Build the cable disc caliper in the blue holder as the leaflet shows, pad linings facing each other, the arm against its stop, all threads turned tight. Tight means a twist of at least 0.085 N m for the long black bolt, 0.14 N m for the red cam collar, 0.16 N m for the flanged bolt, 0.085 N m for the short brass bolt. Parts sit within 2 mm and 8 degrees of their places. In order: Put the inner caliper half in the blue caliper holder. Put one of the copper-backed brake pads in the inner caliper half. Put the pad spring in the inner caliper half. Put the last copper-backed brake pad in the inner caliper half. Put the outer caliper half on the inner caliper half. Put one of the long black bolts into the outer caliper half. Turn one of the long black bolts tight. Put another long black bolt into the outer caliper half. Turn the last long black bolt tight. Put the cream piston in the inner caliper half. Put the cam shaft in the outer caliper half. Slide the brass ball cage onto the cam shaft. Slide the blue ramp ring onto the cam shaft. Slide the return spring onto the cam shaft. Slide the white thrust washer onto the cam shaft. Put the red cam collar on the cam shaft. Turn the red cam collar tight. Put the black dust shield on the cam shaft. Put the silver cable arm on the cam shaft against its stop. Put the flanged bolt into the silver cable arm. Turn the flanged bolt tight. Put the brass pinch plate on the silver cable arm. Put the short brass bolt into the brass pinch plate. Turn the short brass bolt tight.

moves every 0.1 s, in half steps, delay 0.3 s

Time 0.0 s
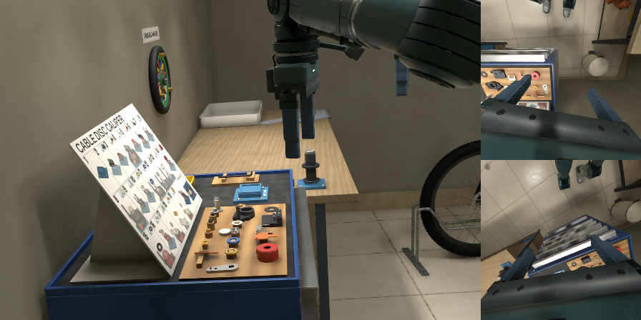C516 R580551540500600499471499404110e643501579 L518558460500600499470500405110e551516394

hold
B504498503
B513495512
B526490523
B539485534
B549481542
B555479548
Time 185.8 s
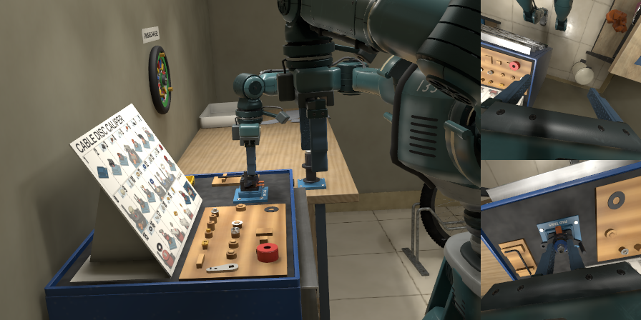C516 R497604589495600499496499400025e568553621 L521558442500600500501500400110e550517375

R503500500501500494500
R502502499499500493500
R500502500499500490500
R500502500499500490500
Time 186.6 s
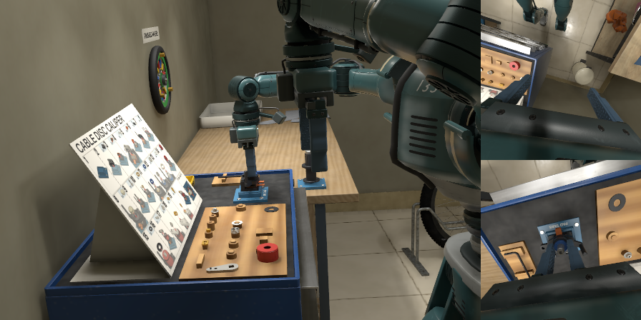C516 R497605589503600499496500400025e565554620 L520558442500600500501500400110e550517375

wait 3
R500502500500500500510
R500502500500500500507
hold
hold
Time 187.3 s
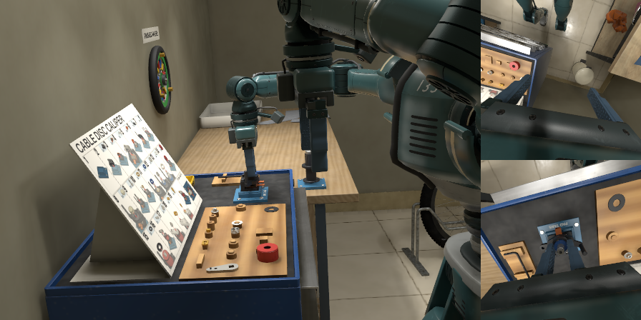C516 R497605589504600499496499400025e564554620 L521558442500600500501500400110e550517375

hold
hold
R500478500
R498456494
R493454464
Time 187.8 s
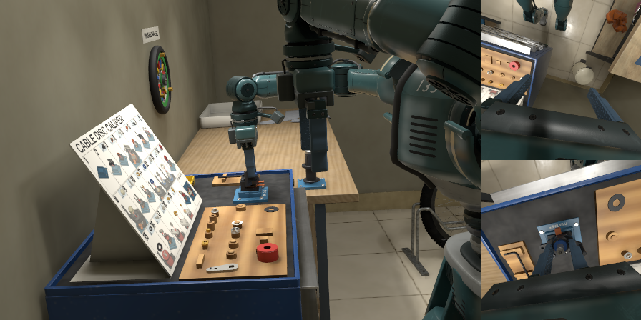C516 R497605589504600499496499400031e564554620 L520558442500600500501500400110e550517375

R489470431
R485490401501500502500e444494476 Le501500502
R481504380500500503493e432496468
R479510372e424504459
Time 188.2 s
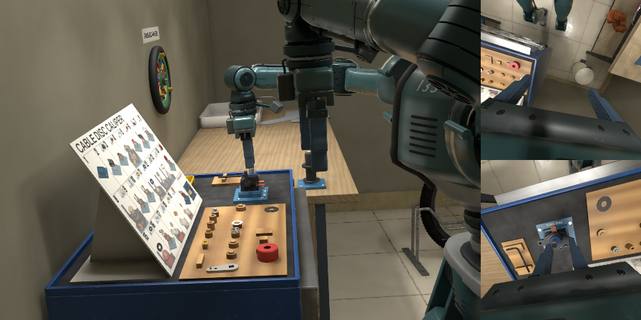C516 R496597584504600499496500400032e562553619 L521558442500600500501500400110e550517375

R481514370500500503500e418506448
R482514372e417502441
R482514372
R481512378498500501500
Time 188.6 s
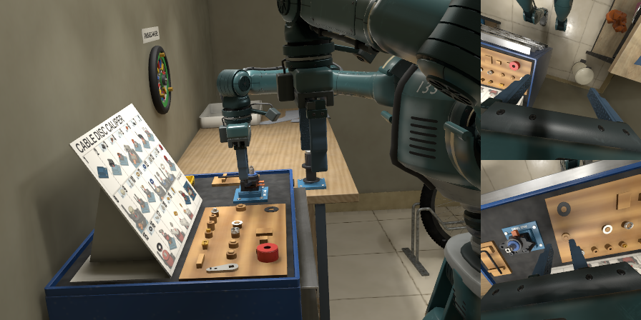C516 R492598559502600500496500400032e547553613 L520558442500600500501500400110e550517375

R482512385498500504500
R487514409
R490518435
R495528465
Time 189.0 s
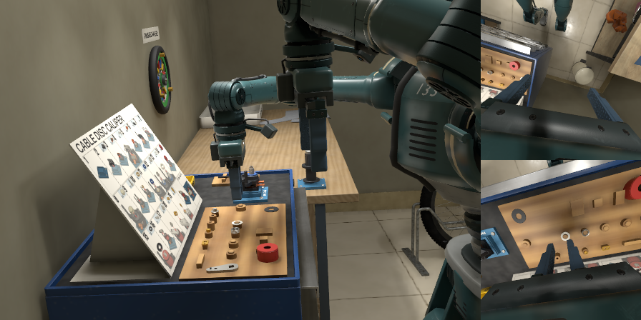C516 R489601532501600500496500400025e530554598 L520558442500600500501500400110e550517375

R497536487
R500538500
R501534502
R501522502
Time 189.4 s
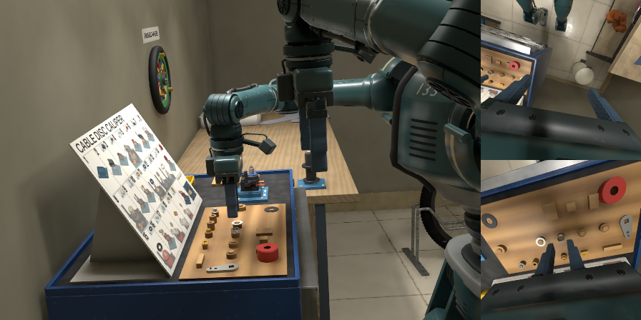C516 R487606520500600500496500400025e522556587 L520558442500600500501500400110e550517375

hold
hold
hold
hold
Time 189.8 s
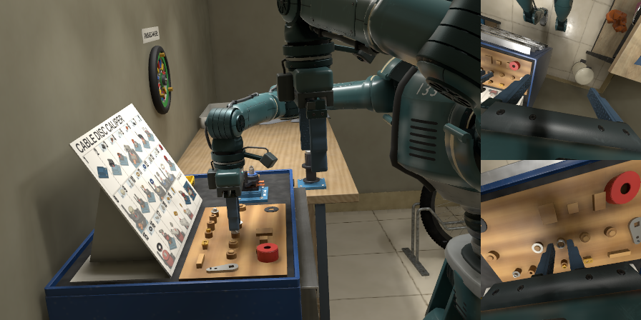C516 R487612520500600500496500400025e522560587 L520558442500600500501500400110e550517375

R500504500
R500510500
R500514500
R500512500
R500508500
hold
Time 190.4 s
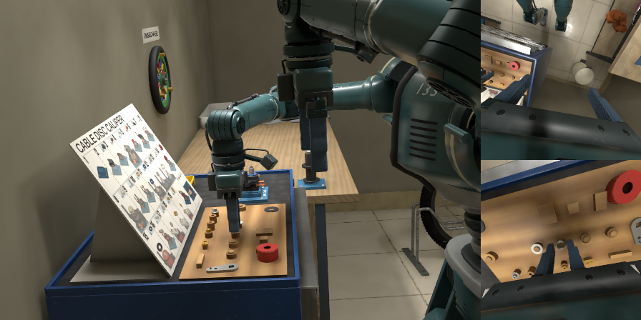C516 R487613520500600499496499400025e522560587 L520558442500600500501500400110e550517375

hold
R500500500500500500475
hold
hold
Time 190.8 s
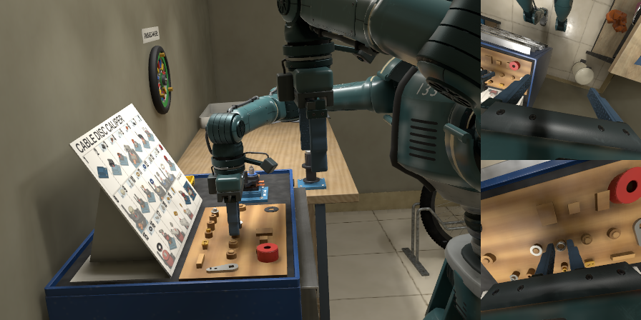C516 R487614520500600499496499400025e522561587 L520558442500600500501500400110e550517375

hold
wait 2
R500474500e500480503
R500448503
R500432513
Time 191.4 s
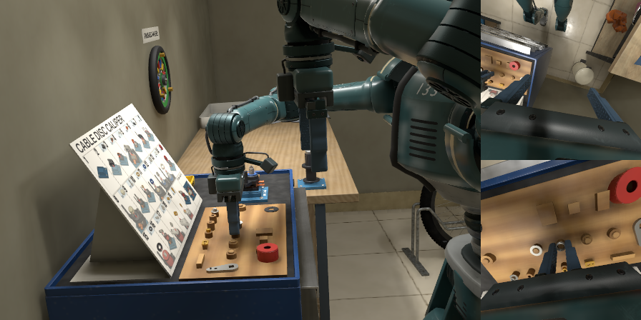C516 R487614520500600499496499400017e522561587 L520558442500600500501500400110e550517375

R504434533
R510452572
R516474609
R519488630
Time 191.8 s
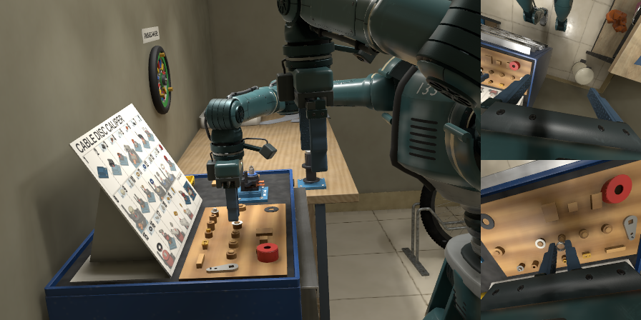C516 R487605521500600500496500400017e523556588 L520558442500600500501500400110e550517375

R520488634e586490582
R522488635
R520486634
R521488631
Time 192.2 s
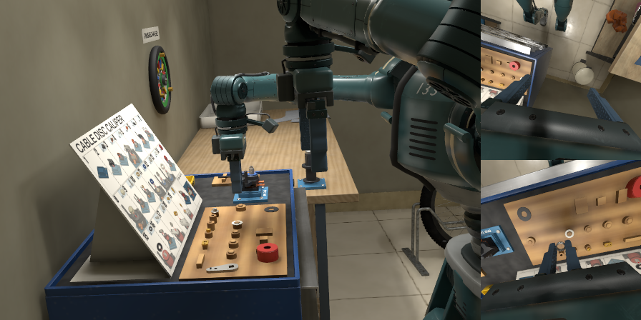C516 R490598541499600499496499400017e534554603 L520558442500600500501500400110e550517375

R520488627
R517492608
R512498583
R507514549
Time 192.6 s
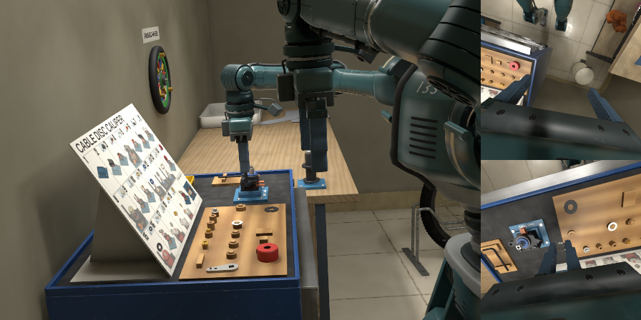C516 R494595570500600499496499400017e554552616 L520558442501600500501500400110e550517375

R502526522
R499520506
hold
hold
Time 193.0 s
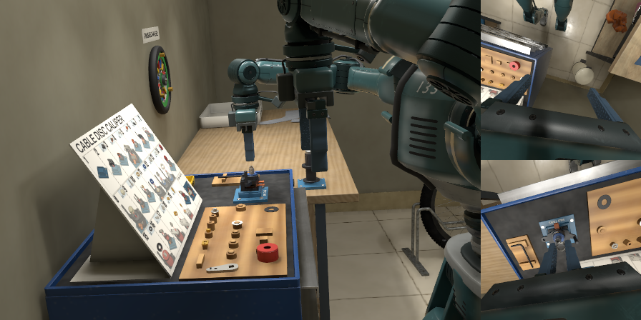C516 R497595588500600499496499400017e565552620 L520558442500600500501500400110e550517375

hold
R500500500
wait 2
R500502500
hold
R501506502
R501508502
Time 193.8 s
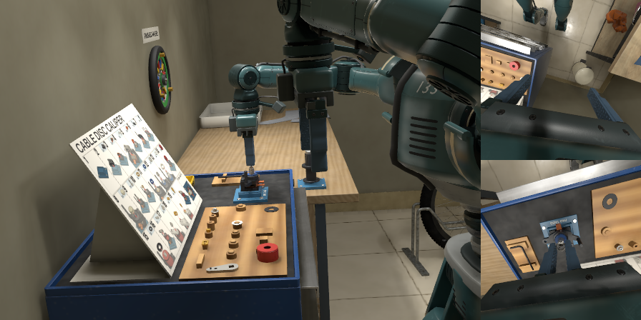C516 R496598589500600499496499400017e565553621 L520558442500600500501500400110e550517375

R500506500
hold
hold
hold
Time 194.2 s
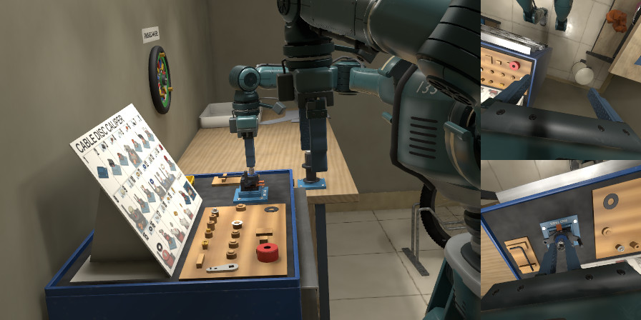C516 R497599589500600499496499400017e566553621 L520558442500600500501500400110e550517375

hold
R500502500500500487500
R499502498498500476500
R499504498499500480500
R500506500
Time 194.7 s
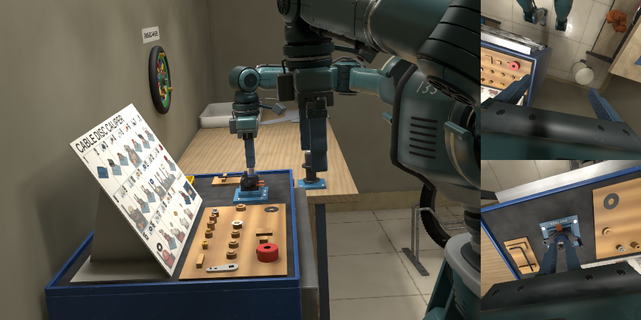C516 R497599589500600499496499400017e565553621 L520558442500600500501500400110e550517375

R503504500
hold
R501500502501500507500
R501502502500500513500
